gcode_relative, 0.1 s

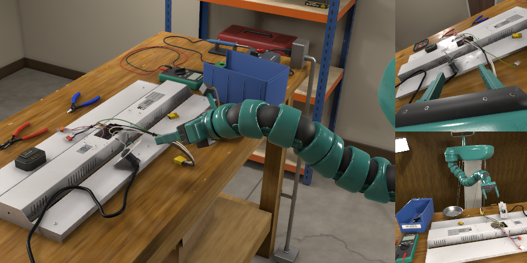R 514 520 126, 67 56 -49, 59 -80 -11, 76. Camera -632 849 808, 82 -29 -49, -31 -95 3

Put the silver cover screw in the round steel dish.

G91 G1 X-2.6 Y16.4 Z-4.4 A-2.7 B-4.8 C2.5 S76.4
